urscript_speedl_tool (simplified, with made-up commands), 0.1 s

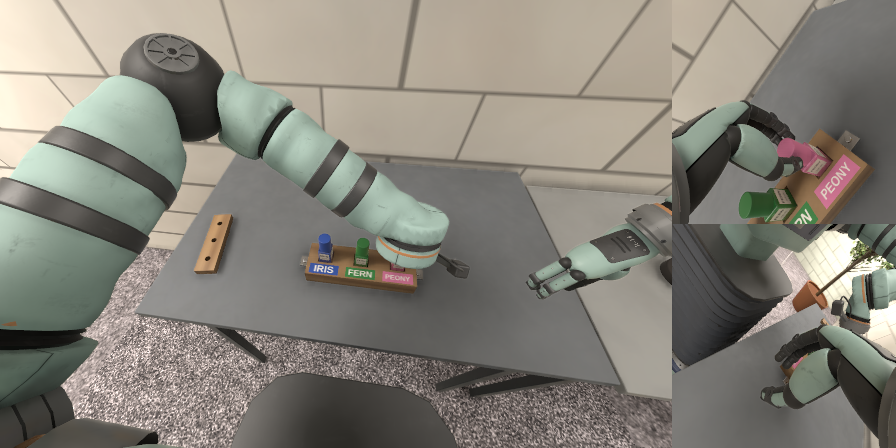R 322 352 154, -1 100 0, -99 -1 -11, 34, tips 12 16 105, 20 62 105, 5 63 105. L 129 421 270, -1 100 1, -32 1 -95, 18, tips 12 -24 104, 19 -55 105, 5 -55 105. Base. Head 8 45. Camera 524, -1 78 62, 100 2 0

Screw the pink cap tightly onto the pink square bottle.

right: speedl(in_tool([0.000, 0.000, 0.000, 0.00, 0.00, 0.00]), a=5)
right: rq_move(147)
right: set_thumb([0.000, 0.000, 0.000])
right: set_index([0.000, 0.000, 0.000])
right: set_middle([0.000, 0.000, 0.000])
left: speedl(in_tool([0.003, 0.000, 0.001, 0.01, -0.01, 1.95]), a=5)
left: rq_move(246)
left: set_thumb([0.000, 0.000, 0.000])
left: set_index([0.000, 0.000, 0.000])
left: set_middle([0.000, 0.000, 0.000])
set_base([0.000, 0.000, 0.00])
set_head([0.00, 0.00])
